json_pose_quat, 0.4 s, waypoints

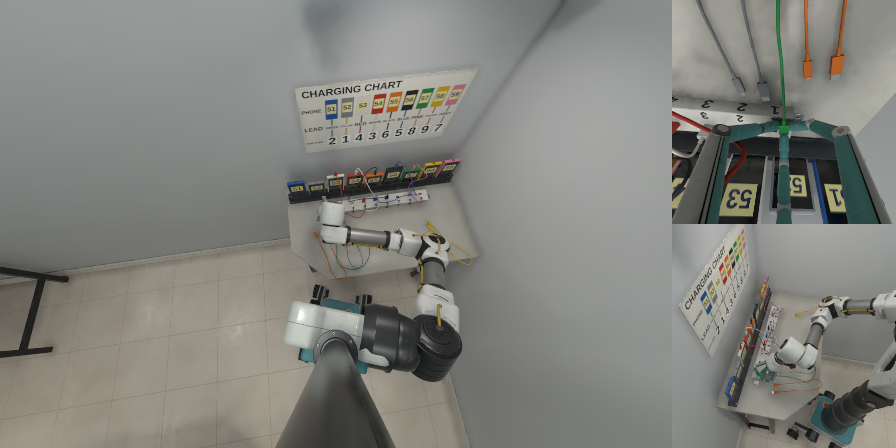R 482 145 51, 41 21 -89, 0 97 23, 14, tips 0 -14 199, 11 7 199, -10 6 198. Base. Camera 38 7 1078, 35 7 -93, 20 -98 0
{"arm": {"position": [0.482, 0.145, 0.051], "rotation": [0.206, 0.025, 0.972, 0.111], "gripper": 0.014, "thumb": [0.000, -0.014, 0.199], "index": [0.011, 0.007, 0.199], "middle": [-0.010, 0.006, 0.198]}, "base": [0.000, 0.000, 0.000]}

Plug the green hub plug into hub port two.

{"arm": {"position": [0.488, 0.148, 0.043], "rotation": [0.207, 0.025, 0.972, 0.112], "gripper": 0.000, "thumb": [0.001, -0.007, 0.197], "index": [0.004, 0.002, 0.196], "middle": [-0.005, 0.002, 0.196]}}
